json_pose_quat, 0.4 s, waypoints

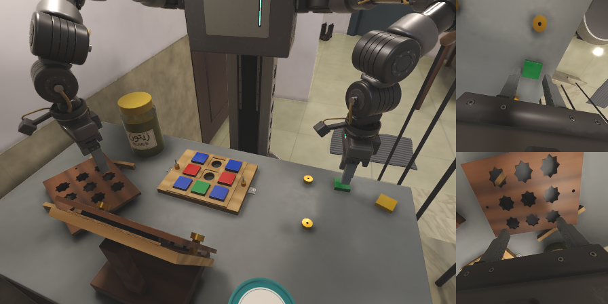R 651 -224 98, -1 0 -100, -44 -90 0, 88. L 491 376 49, 0 0 -100, -100 -3 0, 42. Base. Camera 1011 251 517, -72 -25 -65, -29 96 -4
{"right": {"position": [0.651, -0.224, 0.098], "rotation": [0.002, 0.974, -0.227, -0.004], "gripper": 0.088}, "left": {"position": [0.491, 0.376, 0.049], "rotation": [0.001, 0.718, -0.696, 0.002], "gripper": 0.042}, "base": [0.000, 0.000, 0.000]}

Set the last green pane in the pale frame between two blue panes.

{"right": {"position": [0.684, -0.240, 0.065], "rotation": [0.002, 0.968, -0.250, -0.002]}, "left": {"position": [0.491, 0.379, 0.049], "rotation": [-0.001, 0.719, -0.695, 0.000]}}
